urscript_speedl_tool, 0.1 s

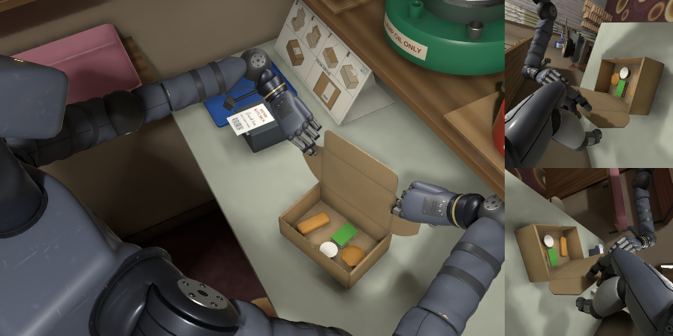R 239 873 558, 4 85 53, -96 -12 26, 22, tips 15 21 125, 15 72 125, 6 44 74, -10 40 66, -22 39 60. L 46 873 762, 53 85 0, -20 12 97, 21, tips 15 -21 124, 16 -72 126, 6 -43 74, -10 -40 66, -21 -39 60. Base. Camera 1064, -8 78 62, 100 10 0

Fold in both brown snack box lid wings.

speedl(in_tool([0.002, 0.025, 0.007, 0.37, -0.23, 0.52]), a=5) # right
rq_move(196) # right
set_thumb([0.000, 0.000, 0.000]) # right
set_index([0.000, 0.000, 0.000]) # right
set_middle([0.000, 0.000, 0.000]) # right
set_ring([0.000, 0.000, 0.000]) # right
set_little([0.000, 0.000, 0.000]) # right
speedl(in_tool([0.000, -0.026, 0.006, -0.39, -0.24, -0.52]), a=5) # left
rq_move(199) # left
set_thumb([0.000, 0.000, 0.000]) # left
set_index([0.000, 0.000, 0.000]) # left
set_middle([0.000, 0.000, 0.000]) # left
set_ring([0.000, 0.000, 0.000]) # left
set_little([0.000, 0.000, 0.000]) # left
set_base([0.000, 0.000, 0.00])
